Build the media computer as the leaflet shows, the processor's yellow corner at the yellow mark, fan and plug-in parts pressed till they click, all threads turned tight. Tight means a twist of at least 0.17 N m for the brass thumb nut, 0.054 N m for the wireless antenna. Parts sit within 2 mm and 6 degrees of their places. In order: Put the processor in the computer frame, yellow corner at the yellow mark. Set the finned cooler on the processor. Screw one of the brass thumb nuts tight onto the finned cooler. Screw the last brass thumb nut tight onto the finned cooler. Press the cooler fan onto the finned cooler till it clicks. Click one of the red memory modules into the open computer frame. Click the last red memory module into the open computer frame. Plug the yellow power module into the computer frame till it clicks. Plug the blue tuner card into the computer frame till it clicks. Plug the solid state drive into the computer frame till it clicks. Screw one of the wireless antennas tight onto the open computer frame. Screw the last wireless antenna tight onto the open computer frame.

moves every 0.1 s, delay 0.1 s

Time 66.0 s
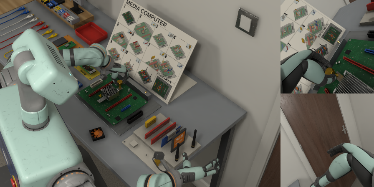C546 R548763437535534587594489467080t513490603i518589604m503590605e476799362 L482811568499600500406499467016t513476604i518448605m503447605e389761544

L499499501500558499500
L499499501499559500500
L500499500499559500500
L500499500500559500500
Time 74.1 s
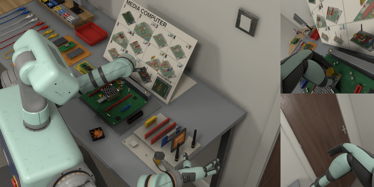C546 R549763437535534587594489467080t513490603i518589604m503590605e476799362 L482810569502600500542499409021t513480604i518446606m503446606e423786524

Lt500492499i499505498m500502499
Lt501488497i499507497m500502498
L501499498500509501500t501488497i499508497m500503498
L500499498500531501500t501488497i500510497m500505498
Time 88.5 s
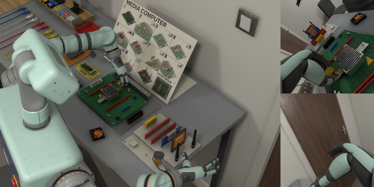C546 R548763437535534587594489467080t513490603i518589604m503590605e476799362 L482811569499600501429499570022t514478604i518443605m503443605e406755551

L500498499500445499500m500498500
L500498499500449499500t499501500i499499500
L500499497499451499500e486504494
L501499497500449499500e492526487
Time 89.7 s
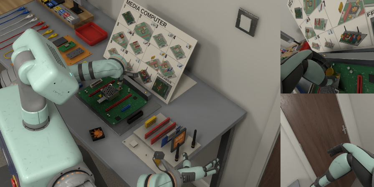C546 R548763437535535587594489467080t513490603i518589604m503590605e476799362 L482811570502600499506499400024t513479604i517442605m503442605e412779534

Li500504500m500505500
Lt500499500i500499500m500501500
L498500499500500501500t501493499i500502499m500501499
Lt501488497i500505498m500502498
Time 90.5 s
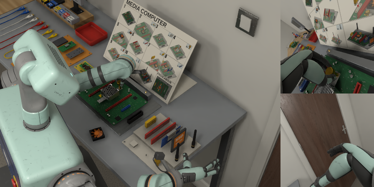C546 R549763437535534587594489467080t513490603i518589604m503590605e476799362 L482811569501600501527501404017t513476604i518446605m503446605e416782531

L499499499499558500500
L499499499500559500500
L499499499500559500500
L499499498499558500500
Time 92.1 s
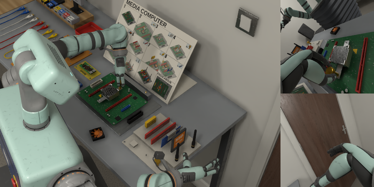C546 R548763437535535587594489467080t513490603i518589604m503590605e476799362 L481811569501600500483500599016t515475604i518446605m503447605e425753551

L499498498500501500500
Lt496490497
hold
hold
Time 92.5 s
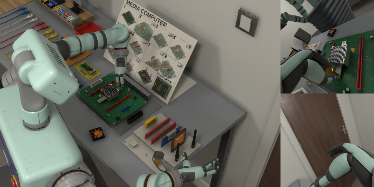C546 R548763437535535587594489467080t513490603i518589604m503590605e476799362 L482811569501600500493500600016t515475604i518446605m503448605e426753550

Lt497493498i499505499
L501498498t499498500i500501500m500501500
Lt500501500i500499500m500499500
L501498499500499500500t500501500i500499500m500498500
Lt500501500i500498500m500497500
Lt500502500i500497500m500497500
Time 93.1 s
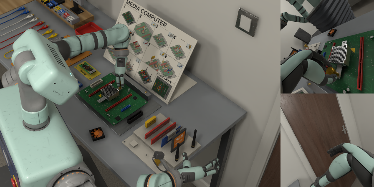C546 R548763437535534587594489467080t513490603i518589604m503590605e476799362 L482811569501600500493500600019t515477604i518445605m503447605e426753550

Lt499506500i500494500m500492500
L499498498500496500500t498506500i500495500
L499498498500476500500t498504500m501495500
L499499499500454500500
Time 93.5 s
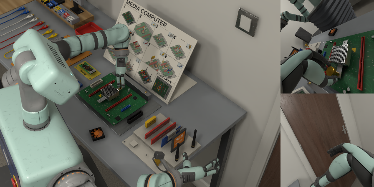C546 R548763437535535587594489467080t513490603i518589604m503590605e476799362 L482811569501600500490500599030t515482604i518439605m503440605e426753551

L498498500500446500500
L498498500500448499500t499496500i500502500m500503500
L500497500500467499500t499495500i500504500m500505500
L501497499500488499500t500495500i500504500
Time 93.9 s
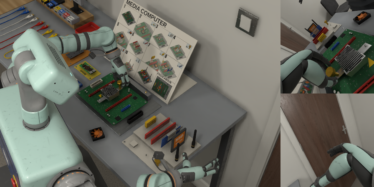C546 R548762437535534587594488467080t513490603i518589604m503590605e476799362 L482811569500600500426499567032t513483604i518439605m503439605e405754551

L501499499500497499500t500495500i500504500m500505500
Lt500496500i500504500m500505500
L499498499500499500500t500501500i500504500m500505500
Li500504500m500505500
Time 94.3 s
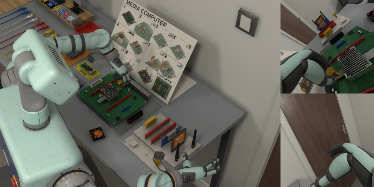C546 R549763437535535587594489467080t513490603i518589604m503590605e477799362 L482811569501600500419500559021t513478605i518444605m503445605e402754551

L499498499500499500500i499500500m500505500
Lt500498500i500501500m500500499
L499499499500499500500t501488497i499507498m500503498
L499499499500501500500t502478493i499513496m500506497
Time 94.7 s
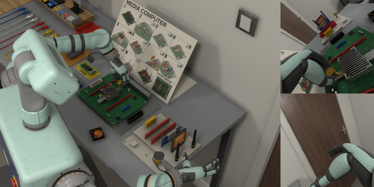C546 R548763437535534587594489467080t513490603i518589604m503590605e476799362 L482811569500600500418500557020t513479605i518445605m503448606e402753551

L500498499500516500500t502477492i499514495m500507497
L500498499501531500500t502483495i500512496m501506498
L501498498501538500500t501484495
L501498498500540500500t500481494i500514495
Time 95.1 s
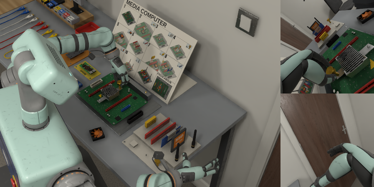C546 R548763437535535587594489467080t513490603i518589604m503590605e476799362 L482811569501600500433500575015t514475604i517446605m503449605e408754551

L500498498500540500500t498482494i499513496m500505498
L500498498501537501500t497480493i499515495
L500498498501523501500t497477491i499517494m500506497
Lt497476490i500518493
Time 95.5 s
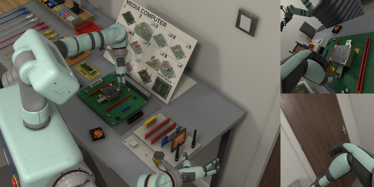C546 R548763437535535587594489467080t513490603i518589604m503590605e476799362 L482811569501600500486500599015t517475604i517446605m503450605e425753550

Lt496477490
hold
L499498498500501500500t496482494i499513495m501504498
L499498498t499494499i499504499m500502500
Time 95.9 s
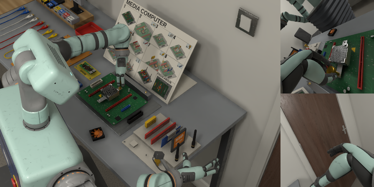C546 R548763437535535587594489467080t513490603i518589604m503590605e476799362 L482811569500600500493500600014t517475604i519446605m503450604e427753550

L499498498500500500500t501500500i499499500m500499500
Lt500501500i499498500
L498498499501499500500t500501500i500498500m500498500
Lt500501500i500497500m500497500
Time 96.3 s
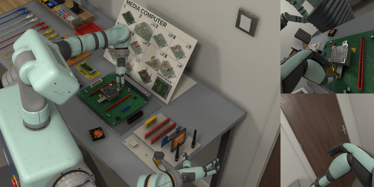C546 R548763437535535587594489467080t513490603i518589604m503590605e476799362 L482811569500600500493500600018t517477604i518445605m503449605e427753550

Lt499505500i500495500m500492500
Lt497506500i499495500m500489500
L500499499500495500500
L500499499500475500500t497502500m500496500
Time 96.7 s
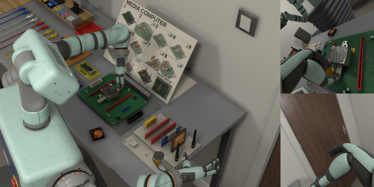C546 R548763437535534587594489467080t513490603i518589604m503590605e476799362 L482811569500600500492500600025t517480604i518441605m503444605e426753550

L500498499500455500500i500499500
L499497499500446499500e447499502
L499497499500448499500t499496500i500503500m501502500
L499498499499468499500t499495500i500505500m501504500
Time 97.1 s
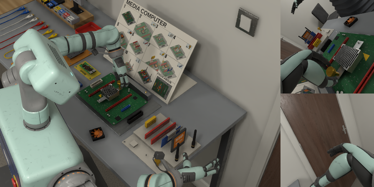C546 R548763437535534587594489467080t513490603i518589604m503590605e476799362 L482811569499600501440499580033t514483604i518438605m503437605e410754551

L500498499499488499500t499495500i500505500m500504500
L501498499500497499500t500496500i500505500m500504500
L500499499500499499500t500496500i500505500m500504500
L499498499500499500500t500501500i500505500m500504500
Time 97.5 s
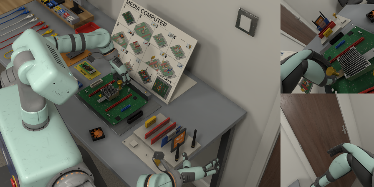C546 R548763437535534587594489467080t513490603i518589604m503590605e476799362 L482811569500600500419500559023t513478605i518444605m503442605e403753551

L499498499500499500500i500501500m500504501
L500498499500499500500m500504501
L500498499500498500500m500505500
Lm500506500
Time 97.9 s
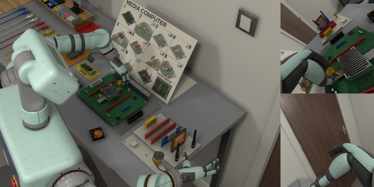C546 R548763437535534587594489467080t513490603i518589604m503590605e476799362 L482811569500600500418500558021t513479605i518445606m504446606e402753551

L499499499501502500500m500504500
L499499499501516500500t501490498i500507498m500503498
L499499499500531500500t502481495i499513496m500506497
L500498499500538500500t503474490i499518493m500508495
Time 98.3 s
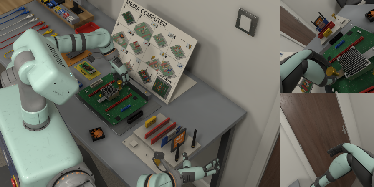C546 R548763437535534587594489467080t513490603i518589604m503590605e476799362 L482811569500600500424500565018t513478604i518446606m503449606e404753551

L500498498500540500500i499519493m501508496
L500498498501540500500t499479492i500518493m501506497
L499498497501537501500t496477491i500520493
L498498497501523501500i499520492
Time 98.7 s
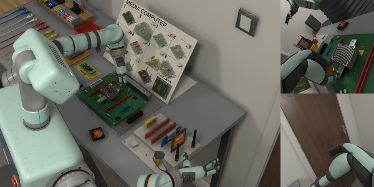C546 R548763438535535587594489467080t513490603i518589604m503590605e476799362 L483811569501600500473501596013t519475604i517446606m503452604e421753551

Lt493477490
L499498499500502500500
L499498499
Lt492477491
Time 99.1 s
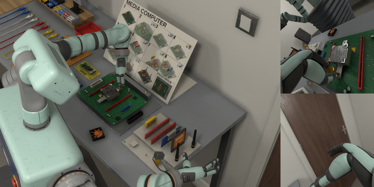C546 R548763437535534587594489467080t513490603i518589604m503590605e476799362 L482811569501600500493500600013t519475604i515446605m503452604e427753550

Lt495483494i502516494m501503498
Lt497494499i501505499m500501500
L498498499t500501500i500499500m500499500
Li499499500m500499500
L498498499500499500500t500501500i499498500m500498500
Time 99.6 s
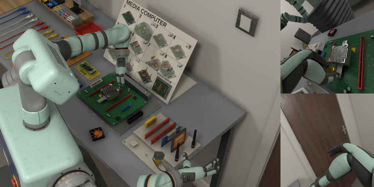C546 R548763437535534587594489467080t513490603i518589604m503590605e476799362 L482811569501600500493500600016t519477604i515444606m503451605e427753550

Lt499502500i499498500m500498500
Lt498505500i500495500m500493500
Lt496507500i501494500m501488500
L500499498501495500500t496505500i502496500m501488500
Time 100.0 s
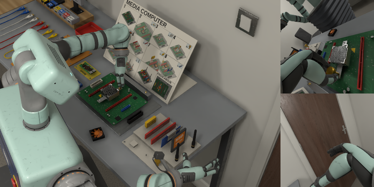C546 R548763437535534587594489467080t513490603i518589604m503590605e476799362 L482811569501600500492500600024t518480604i515441606m503445605e426753550

L500499498500475501500t496502500i502498499m501494500
L500498499500455500500
L499498500500446499500t498500500i501500500m500501500
L498498500500449499500t499497500i501502500m500502500
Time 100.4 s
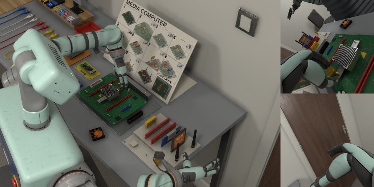C546 R548763437535534587594489467080t513490603i518589604m503590605e476799362 L482811569500600501448499586033t514483604i517438605m504437605e416754551

L499497499500468499500t499495500i501504500m500504500
L501497499500487499500i501504500e489496501
Lt500497500i500504500m500504500
Lt500497500i500504500m500504500
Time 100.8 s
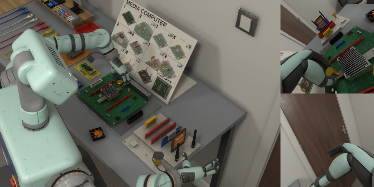C546 R548763437535535587594489467080t513490603i518589604m503590605e476799362 L482811569500600500419500559025t513479604i518442605m504441605e403753551

L499498499500499499500t500497500i500504500m500504500
Lt500502500i500504500m500504500
L499498498500499500500i500500501m500504500
Li500499500m500504500
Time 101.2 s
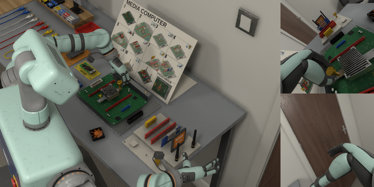C546 R548763437535534587594489467080t513490603i518589604m503590605e477799362 L482811569501600500418500558021t513479604i518445605m504446605e402753551

L500498499500499500500m500504500
L500498499500501500500t500495500i500505499m500501500
L499499499500516500500t501485497i499512497m500503499
L499499499500531500500t502476492i499517494m500506497
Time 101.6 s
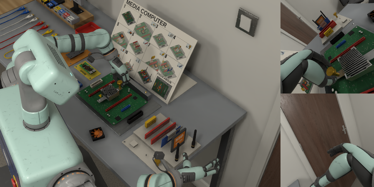C546 R548763437535534587594489467080t513490603i518589604m503590605e477799362 L482811569500600500420500560019t513478604i518446605m504448605e402753551

L500498499501538500500t501483494i499513495m500505497
L501498499501540500500t500485495m500504498
L500498498500540501500t498483494i500515495
L500498498501537501500t495481493i500517494m501504499
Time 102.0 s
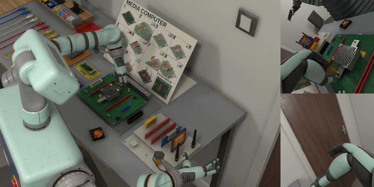C546 R548763437535535587594489467080t513490603i518589604m503590605e477799362 L482811569501600500466501594015t519475604i516446605m503450604e417754551

L500498499501523500500t494479492i500519493m501505498
L500498499t492479492
Lt491479492
Lm500504498
